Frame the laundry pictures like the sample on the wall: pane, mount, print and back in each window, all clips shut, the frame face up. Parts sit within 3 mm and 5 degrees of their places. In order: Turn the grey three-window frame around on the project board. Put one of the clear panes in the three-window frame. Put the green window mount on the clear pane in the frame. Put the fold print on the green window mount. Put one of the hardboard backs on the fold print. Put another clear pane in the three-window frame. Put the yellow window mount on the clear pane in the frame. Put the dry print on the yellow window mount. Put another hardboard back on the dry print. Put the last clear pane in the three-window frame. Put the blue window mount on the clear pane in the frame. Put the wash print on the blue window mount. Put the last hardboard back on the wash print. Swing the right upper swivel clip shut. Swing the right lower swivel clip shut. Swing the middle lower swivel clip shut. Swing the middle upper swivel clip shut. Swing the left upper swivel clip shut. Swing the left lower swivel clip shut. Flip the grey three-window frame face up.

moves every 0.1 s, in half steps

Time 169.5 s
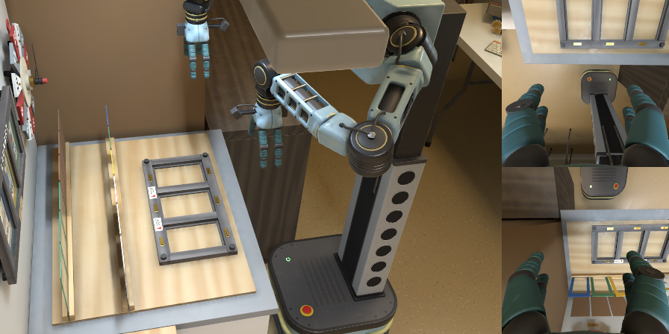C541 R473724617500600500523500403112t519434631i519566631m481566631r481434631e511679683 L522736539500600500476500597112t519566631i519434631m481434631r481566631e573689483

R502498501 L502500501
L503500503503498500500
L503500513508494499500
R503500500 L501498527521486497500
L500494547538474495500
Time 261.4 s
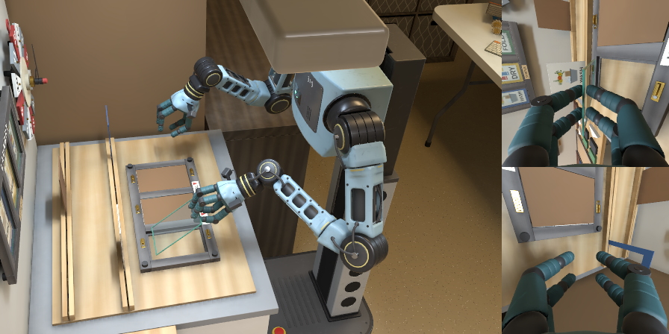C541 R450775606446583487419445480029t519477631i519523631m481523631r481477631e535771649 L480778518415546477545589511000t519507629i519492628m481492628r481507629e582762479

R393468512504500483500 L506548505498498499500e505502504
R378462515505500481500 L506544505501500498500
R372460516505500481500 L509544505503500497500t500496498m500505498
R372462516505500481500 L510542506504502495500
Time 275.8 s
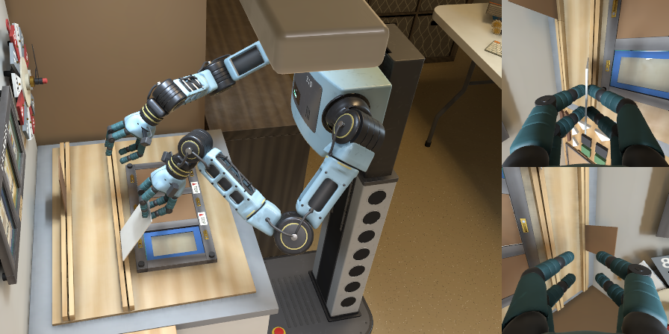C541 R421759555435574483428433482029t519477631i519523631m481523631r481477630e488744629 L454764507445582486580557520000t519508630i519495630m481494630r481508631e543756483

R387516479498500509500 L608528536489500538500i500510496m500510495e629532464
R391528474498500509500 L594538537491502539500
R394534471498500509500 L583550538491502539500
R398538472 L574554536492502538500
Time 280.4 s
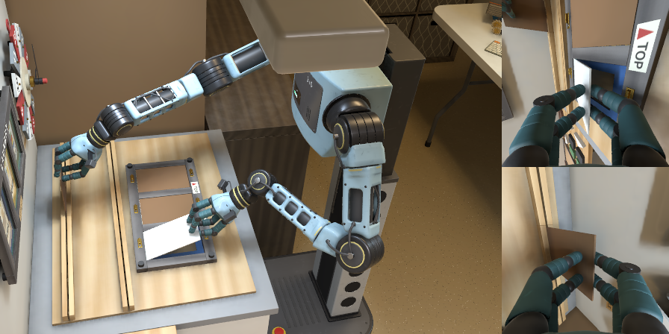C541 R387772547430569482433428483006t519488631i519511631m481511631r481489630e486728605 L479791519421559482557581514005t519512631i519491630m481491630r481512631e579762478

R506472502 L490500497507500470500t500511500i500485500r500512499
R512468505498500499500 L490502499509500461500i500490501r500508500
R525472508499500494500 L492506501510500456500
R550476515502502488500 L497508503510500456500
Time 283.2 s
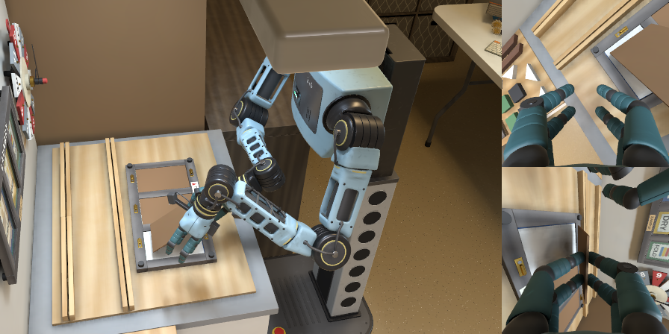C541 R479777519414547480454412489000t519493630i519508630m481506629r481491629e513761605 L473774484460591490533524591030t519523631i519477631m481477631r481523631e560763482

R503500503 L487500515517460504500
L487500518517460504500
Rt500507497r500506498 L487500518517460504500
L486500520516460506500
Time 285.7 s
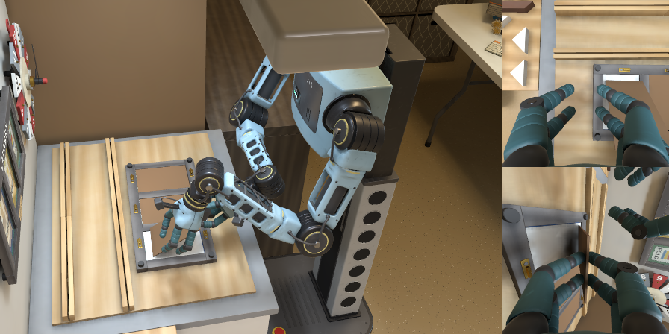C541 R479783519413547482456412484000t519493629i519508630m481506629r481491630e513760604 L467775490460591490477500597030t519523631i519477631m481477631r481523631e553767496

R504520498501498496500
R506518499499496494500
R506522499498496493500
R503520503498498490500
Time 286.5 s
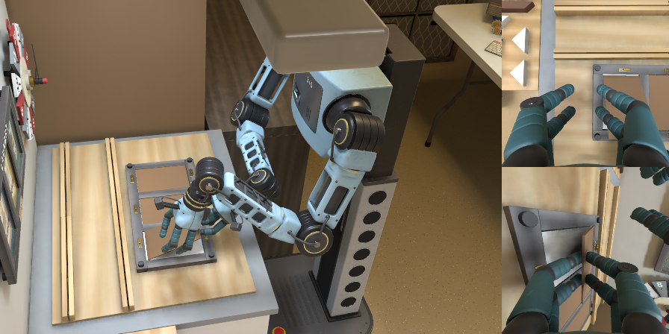C541 R478790518419554480448416484000t519493630i519507630m481506629r481491630e514761605 L467775490460591490477500597030t519523631i519477631m481477631r481523631e553767496

hold
hold
hold
R500500503497504497500t500504498i500496498m500497499r500503499
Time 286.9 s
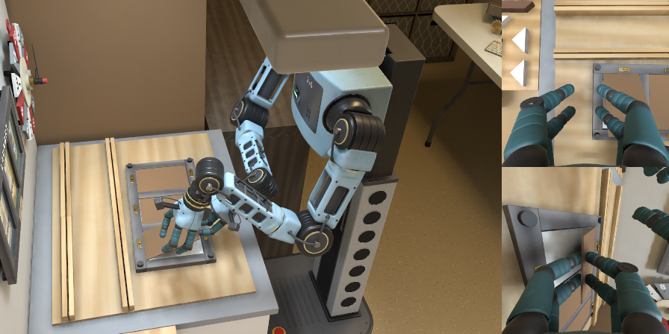C541 R477790518419556480447417484000t519492630i519507630m481506629r481491630e514761605 L467775490460591490477500597030t519523631i519477631m481477631r481523631e553767496

R500500503497506495500t500500499i500499500m500501500r500501500
R502500501496506492500t500498500i500502500m500502500r500498500
R500500503499502489500t500496500i500505500m500504500r500496500
R496502502504500480500t500489500i500512500m500512500r500489500e485488493
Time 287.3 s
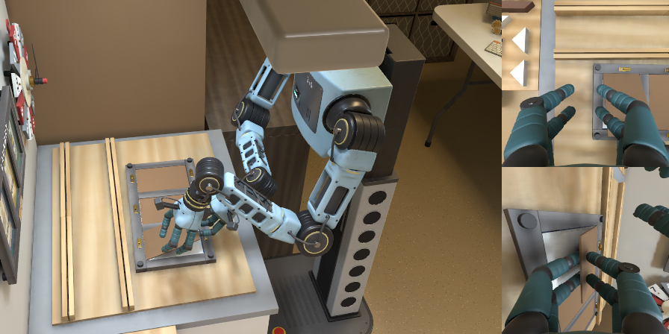C541 R478790518422560482442420486005t519488630i519510630m481509629r481488630e514761604 L467775490460591490477500597030t519523631i519477631m481477631r481523631e553767496

R492500501507500470500t500486500i500514501m500514501r500488500e473478488
R490502499509500461500t500490501r500491501
R493504499510500456500t500496501i500506501m500507501
R497510500510500456500e484478482
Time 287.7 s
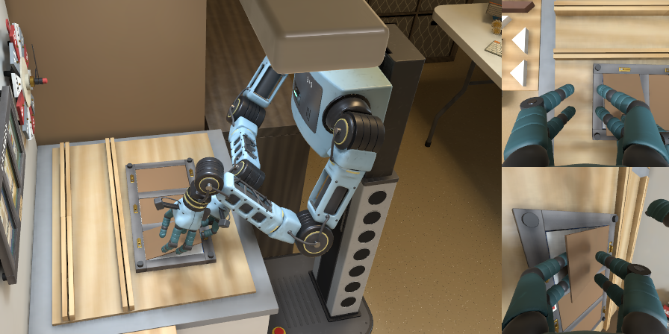C541 R476792518438577486425436483029t519477631i519522631m481522630r481477631e511758602 L467775490460591490477500597030t519523631i519477631m481477631r481523631e553767496

R504510501510500456500e479474482
R512512505509500461500e480478486
R519510505507500467500e485484490
R522508508505500478500e488490495
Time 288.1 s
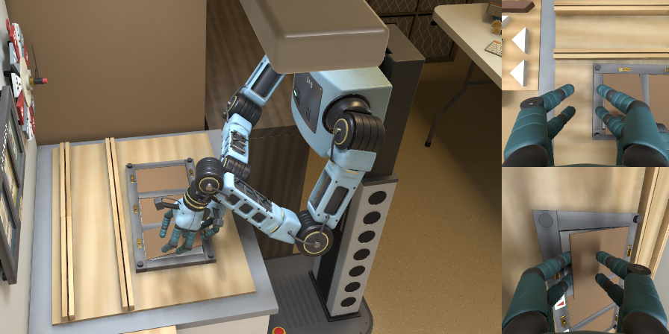C541 R478794518456589490413455480029t519477631i519522631m481523631r481477631e508754600 L467775490460591490477500597030t519523631i519477631m481477631r481523631e553767496

R523502506e490492499
R524492509
R522482511498502499500
R515482520497510497500
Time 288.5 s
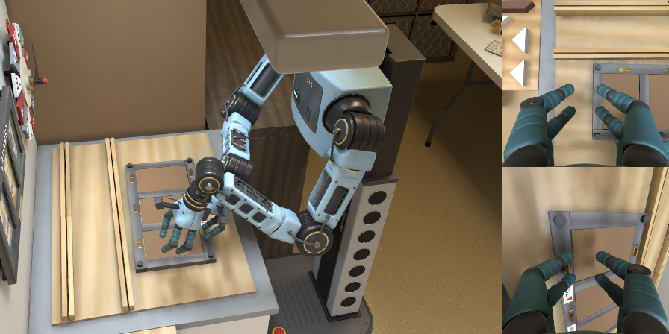C541 R482793519459591490412458480029t519477631i519522631m481523631r481477631e507754600 L467775490460591490477500597030t519523631i519477631m481477631r481523631e553767496

R504488532493518496500
R494494547488528495500
R491496558485536493500
R489494563484540492500
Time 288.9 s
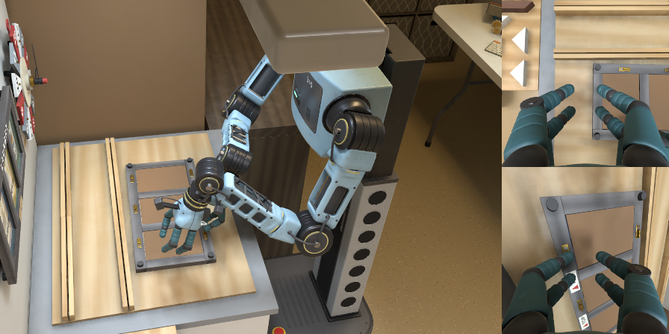C541 R482792527460591490408460498029t519477631i519522631m481523631r481477631e507757606 L467775490460591491477500597030t519523631i519477631m481477631r481523631e553767496

R489494566484542492500
R489496566482542493500
R489496566482542493500e509522552
R487496565482542493500
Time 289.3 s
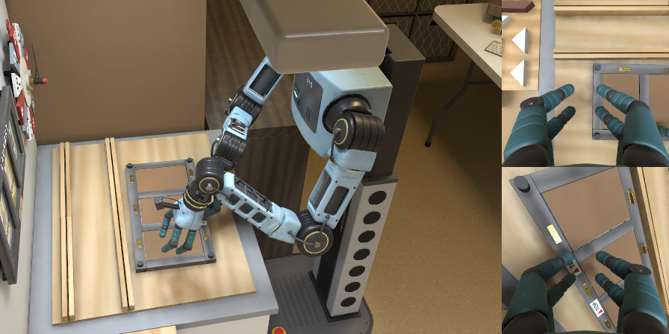C541 R480791538462592490410466525029t519477631i519522631m481523631r481477631e509762615 L467775490460591491477500597030t519523631i519477631m481477631r481523631e553767496

R489494563484542492500 L499500507
R490496565484542492500 L494504526500500497500
R490496565484542492500 L488510552501500496500
R489496566484542492500 L479518584501502493500
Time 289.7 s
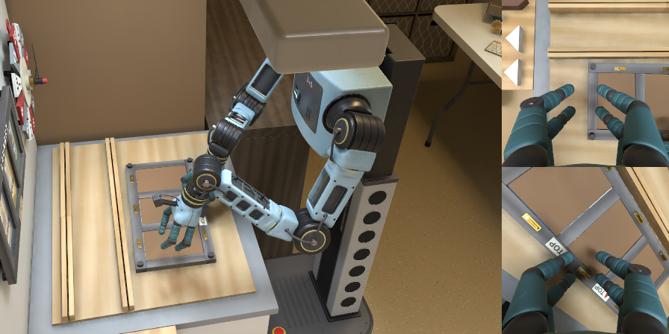C541 R478790549465593489417474550029t519477631i519522631m481523631r481477631e513766624 L466776495462592491477500597030t519523631i519477631m481477631r481523631e551767497

R489494566484542492500 L473524610502502491500e464498543
R489494566484542492500 L467526626503500490500e456496552
R489496563482542493500 L468528632503500490500e454492558
R489496563484540494500 L468528632503500490500
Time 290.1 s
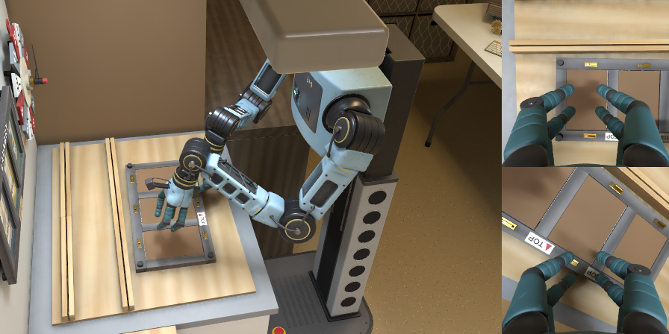C541 R476789560466593488432485571029t519477631i519522631m481523631r481477631e518769632 L461781516468594492477501597030t519523631i519477631m481477631r481523631e545767506

R489496563485540493500e525508542 L468530632503502490500
R490494565485540493500e526506540 L469536625503500490500
R491494563484542492500e529506537 L472540615505500491500
R491496563484542492500 L480546583
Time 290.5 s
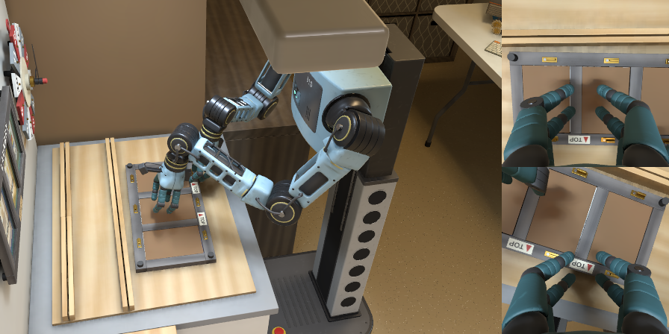C541 R474789571468594486451496587029t519477631i519522631m481523631r481477631e523770639 L456788537474596493477501597030t519523631i519477631m481477631r481523631e538764518

R490496562484542492500 L490548549503502497500
R490500562485540493500 L497536519
R491508555485538493500
R495524540488528495500
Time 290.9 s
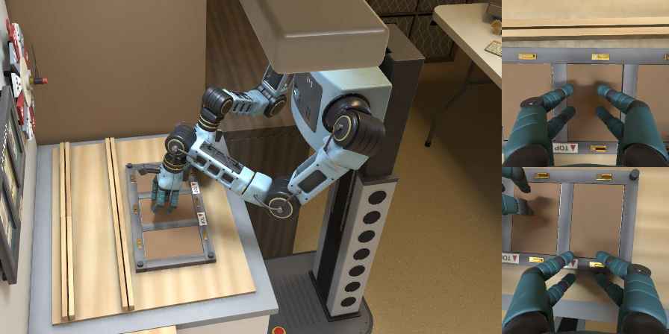C541 R472789581469594484472507596029t519477631i519522631m481523631r481477631e530771645 L455793541475597494478501597030t519523631i519477631m481477631r481523631e537763521

R498538524494518498500
R498532512
R500518503
hold
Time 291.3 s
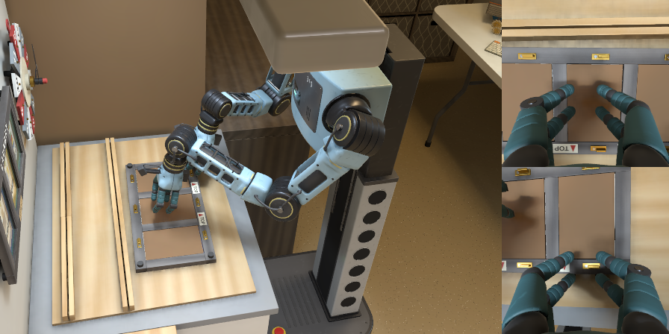C541 R472794584469594484478509597029t519477631i519522631m481523631r481477631e534771647 L455793541475597494478500597030t519523631i519477631m481477631r481523631e537763521

hold
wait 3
L503500497
R503498497
hold
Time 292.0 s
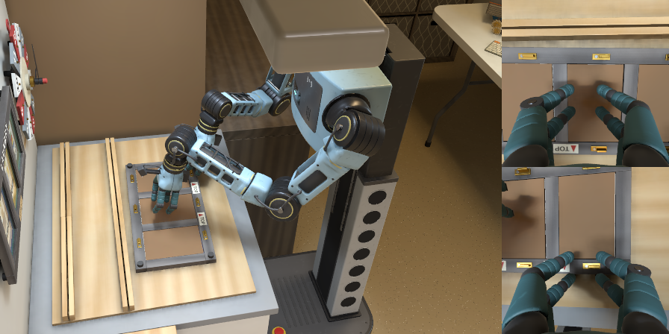C541 R472794584469594485477508597029t519477631i519522631m481523631r481477631e534771647 L455793541475597494478500597030t519523631i519477631m481477631r481523631e538764521

hold
hold
R501512498 L501520498
R501522498 L501540498
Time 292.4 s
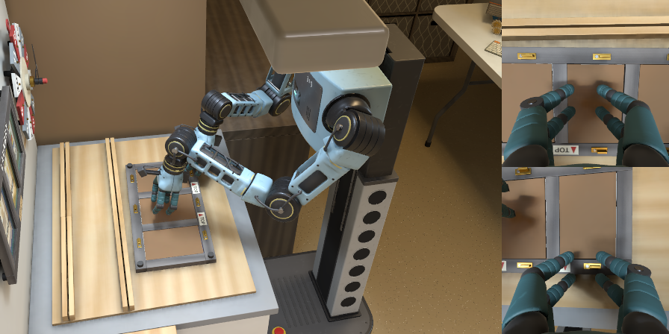C541 R472795583469594484477509597029t519477631i519522631m481523631r481477631e534771647 L455795541475597494478500597030t519523631i519477631m481477631r481523631e538764521

R500526497 L501550498
R495518496 L501542498
R482508493e485498496 L503528500
R469506487e473500488
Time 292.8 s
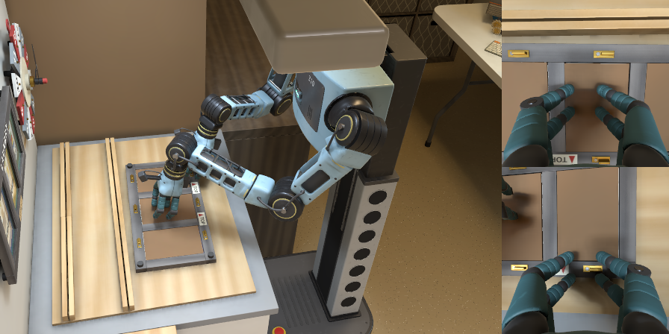C541 R471797583468594485477508597029t519477631i519522631m481522630r481477631e534771647 L455799541474596494478500597030t519523631i519477631m481476630r481522630e539764521

R463506479m500501501 Lm500500501
R463504472
R471504463497500500500m500501502 Lm500501502
R480506455 Lr500502502
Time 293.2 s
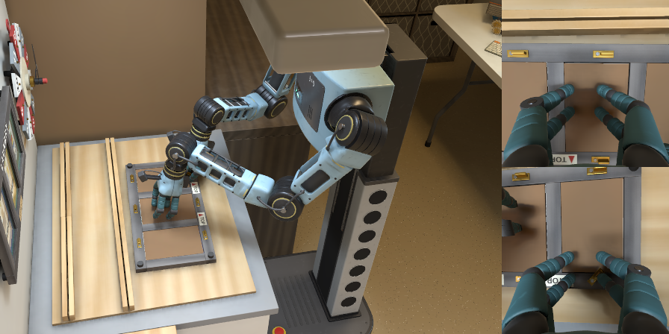C541 R467797579469594486478508597029t519477631i519522631m481528631r481477631e529771643 L455799541474597494478500597030t519523631i519477631m481476630r481522630e538764521

R485506449m500497502
R488508449m500492501 Lm500502502
R488508458m500485500 L501528496r500503502
R492508472m500478499
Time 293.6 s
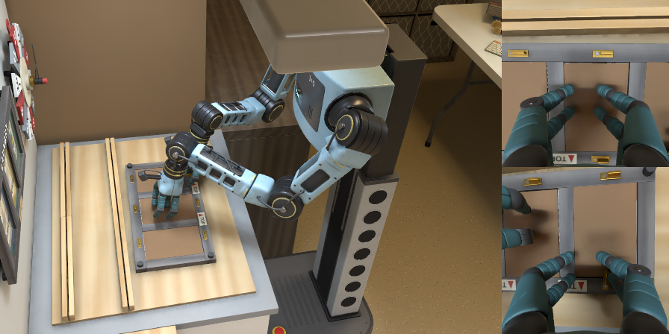C541 R466797573469594487479507597029t519477631i519522631m481543633r481477631e527772637 L455798541475597494478501598030t519523631i519477631m481476631r481522630e538764521

Rm500472498 Lr500504503
Rm500467496 Lm500502502
Rm500464495
Rm500461493 Lr500505502
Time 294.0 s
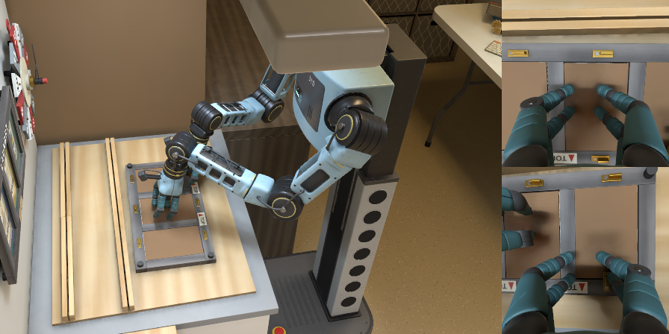C541 R466797573469594487478507597029t519477631i519522631m481541633r481477631e526771636 L455798541475597494478501598030t519523631i519477631m481476631r481521631e538764521

Rm500459491 Lm500503501r500505502
Rm500456489
R494508495m500454487 Lr500506502
R490502518m500452485
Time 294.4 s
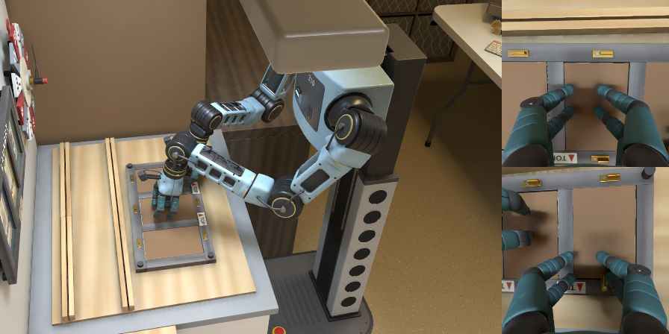C541 R465797575469594487478506597029t519477631i519522631m481536633r481477631e526771637 L455798541475597494478501598030t519523631i519477631m481476631r481522631e538764521

R489494532m500451484
R491478529m500455482 Lm500503501r500506502
R484472513m500464483e488494514 Lr500506502
R461478496m500478488 Lr500506502
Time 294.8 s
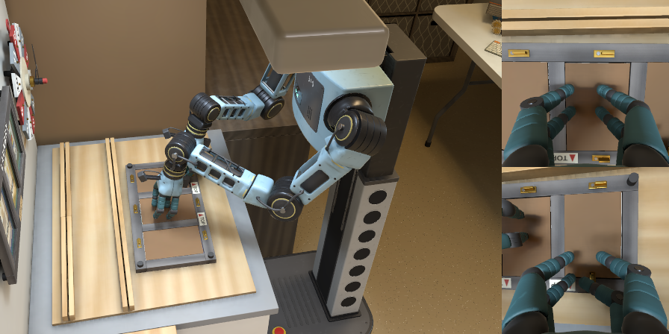C541 R464794579469594484477509597029t519477631i519523631m481498622r481477631e527771641 L455798541475597494478500598030t519523631i519477631m481478631r481523631e538764521

R429492488500500497500m500515506
R403500482501500496500m500528512
R390502479m500528511 Lm500500501
R386502478500500497500
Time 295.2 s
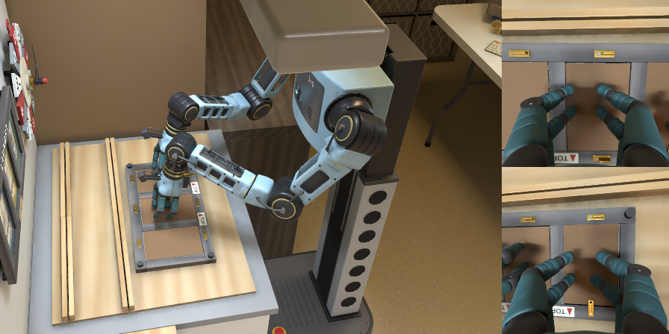C541 R448794576471594485477509597029t519477631i519523631m481517630r481477631e517768635 L455798541475597494478500598030t519523631i519477631m481478631r481524631e538764521

R386502478500500497500 Lm500500501r500504502
R383502478500500497500m500504501 Lm500499501
R390502479e425446456
R399502481501500498500
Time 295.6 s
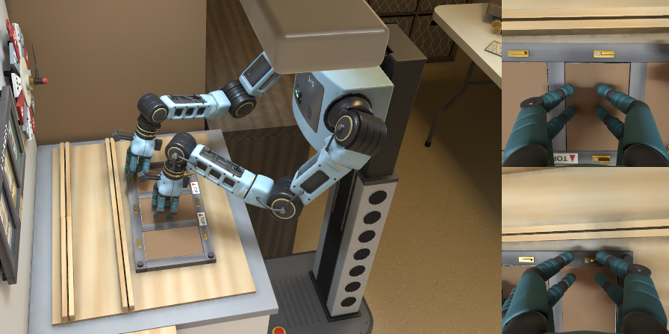C541 R429794573473595485478509597029t519477631i519523631m481523631r481477631e504760626 L455798541475597494478500598030t519523631i519477631m481478631r481523631e538764521

R423506486
R454518490
R481524495
R497524500 Lm500499502r500505503
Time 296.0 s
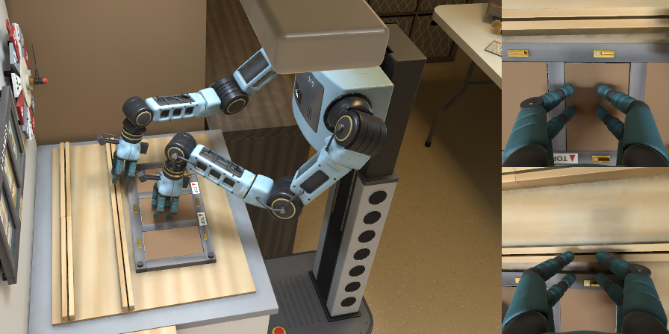C541 R421797571474595485478509597029t519477631i519523631m481523631r481477631e498754622 L455798541475597495478500598030t519523631i519477631m481477631r481523631e538764521

R510516503
R525510505
R534506503
R538506495
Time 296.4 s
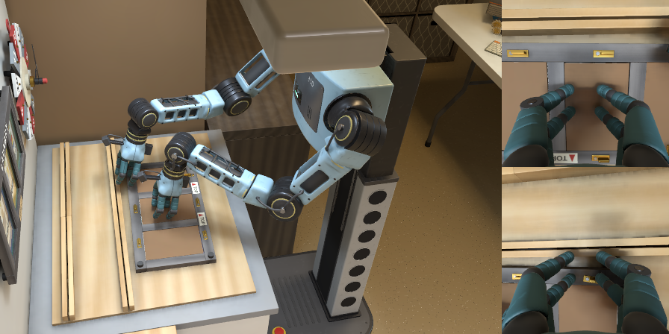C541 R424797572472595485477509597029t519477631i519523631m481523631r481477631e500757624 L455798541476597495478500598030t519523631i519477631m481477631r481522631e538764521

R540508487
R537508474
R535508464
R535508459m500493499 Lr500507503
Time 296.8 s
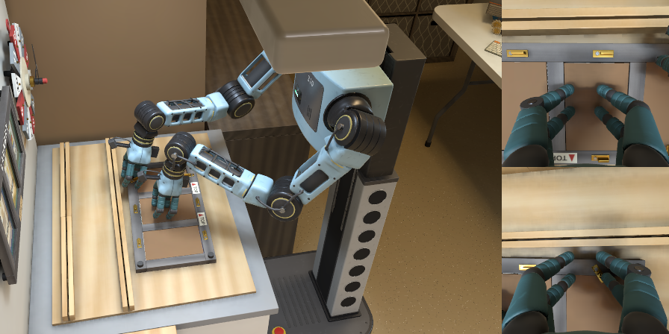C541 R429797569472595486477508597029t519477631i519523631m481535632r481477631e503759623 L455798541476597494478500598030t519523631i519477631m481477631r481522631e538764521

R529510462m500488499 Lr500507502
Rm500481498
R513510482m500475497 Lr500508502
Rm500470496
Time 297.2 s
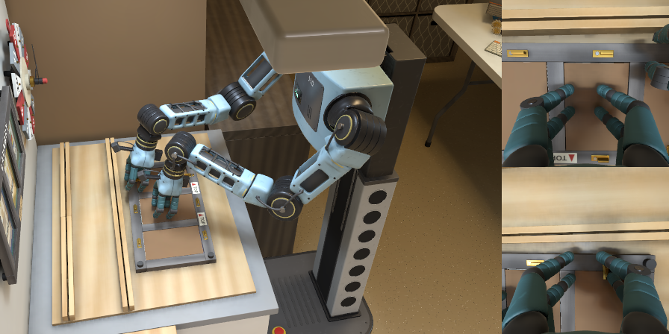C541 R432797566472595487477507597029t519477631i519523631m481541632r481477631e504759621 L455798541476597494478501598030t519523631i519477631m481476631r481522631e538764521

Rm500467495
Rm500464493 Lr500509503
Rm500462492
Rm500460490
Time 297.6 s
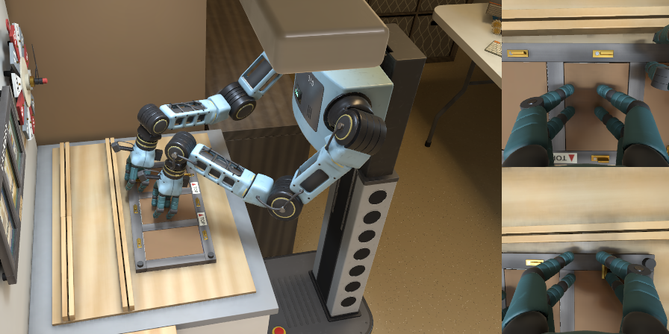C541 R432797566472595487477506597029t519477631i519523631m481539633r481477631e504759621 L455798541476597494478501598030t519523631i519477631m481476631r481522631e538764521

Rm500458489 Lm500501502
R502506501m500456487 L501528496r500510503
R494500523m500454485 L501526496
R490488531m500454483 L501524496m500501501
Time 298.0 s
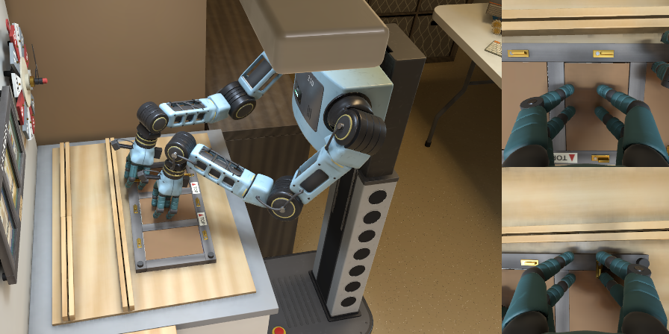C541 R431797569473595487477507597029t519477631i519523631m481525632r481477631e504760623 L455798541476597494478501598030t519523631i519477631m481477631r481522631e538764521

R492474525m500459483 L500522497
R517476517501502498500m500471485e505506522 L500514497r500510502
R551484517507502498500m500496498 L501502498
R582500524513502497500m500522510 L501488498m500498501
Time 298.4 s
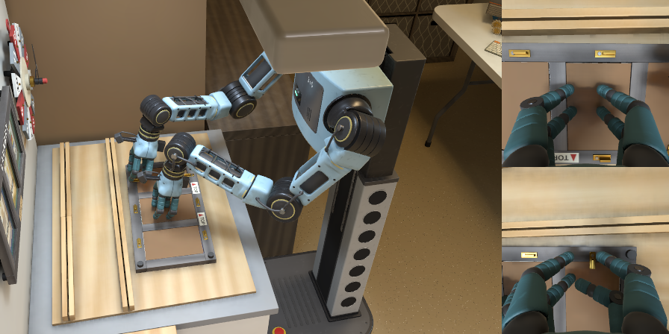C541 R435794572473596488477506597029t519477631i519523631m481495620r481477631e505761626 L455798540476597495478500598030t519523631i519477631m481479631r481526632e538764521

R595504527514502496500m500529512 L500470500r500507502
R579516521513500497500m500523508 L479466500497500503500r500503501
R547532513 L450476497495500503500m500499499r500495498
R520544504 L416492498490500502500r500493498
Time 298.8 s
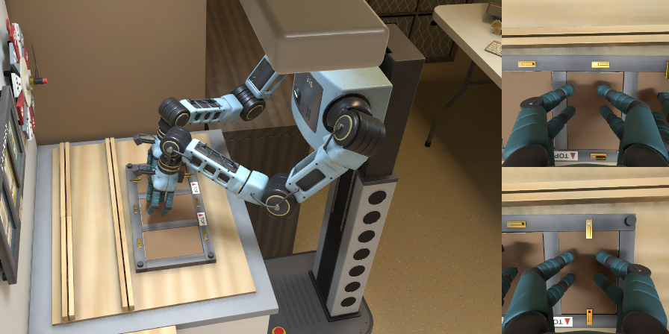C541 R446797576474596494478500597029t519477631i519523631m481521630r481477631e512766631 L449794541475596493478502597030t519523631i519477631m481477632r481529632e535762522

R504544501m500503501 L392500495487500503500r500493498
R503530500 L389502496489500504500
R502528501 L397502495490500502500
Rr500498501 L427510497493500502500
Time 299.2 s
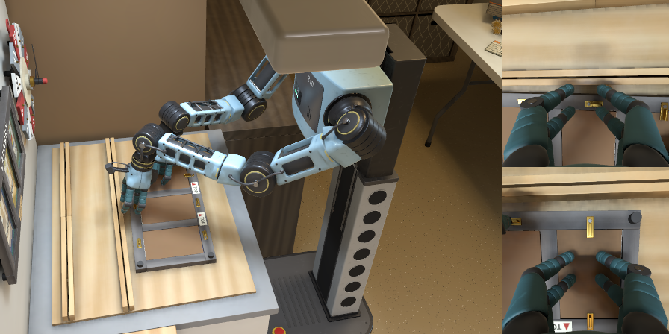C541 R447798576474596494478500597029t519477631i519523631m481522630r481478630e513766631 L431794540475596486477508597030t519523631i519477631m481477631r481524631e520747526

L460520498
Rm500502502r500498502 L487524500
L500520500
Rm500502503r500498503 L513514503
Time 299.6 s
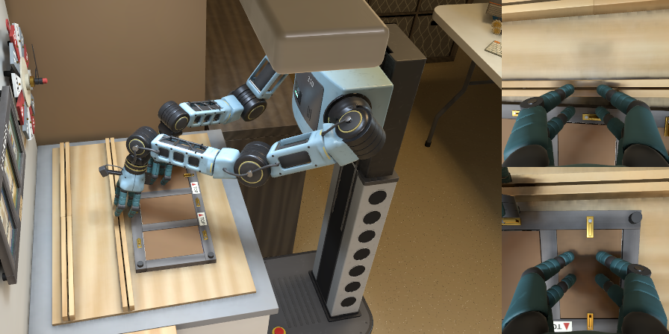C541 R446799576475597494478500597029t519477631i519523631m481522630r481478630e512766630 L429797540474595485477509597030t519523631i519477631m481477631r481523631e516741527

Rr500497503 L527508505
Rm500502503 L537506502e534550481
Rm500503503 L539506494500500500500
Rr500496503 L538506482
